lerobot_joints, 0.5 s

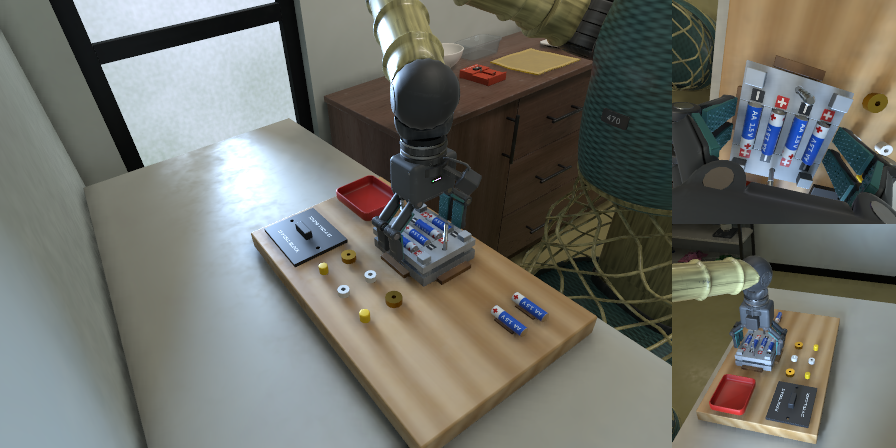R joints 116 14 67 95 -65 -73 -28, 710 119 66, 1 0 -100, 98 19 1, 112. Torso joints 478. Camera 982 591 504, -22 -77 -60, -93 35 -11
{"j1.pos": 116.1, "j2.pos": 13.9, "j3.pos": 67.4, "j4.pos": 95.1, "j5.pos": -65.4, "j6.pos": -73.2, "j7.pos": -28.2, "grip.pos": 100, "t1.pos": 478.5}

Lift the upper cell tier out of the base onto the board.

{"j1.pos": 116.5, "j2.pos": 13.9, "j3.pos": 67.6, "j4.pos": 95.0, "j5.pos": -64.9, "j6.pos": -73.6, "j7.pos": -28.4, "grip.pos": 86, "t1.pos": 478.7}
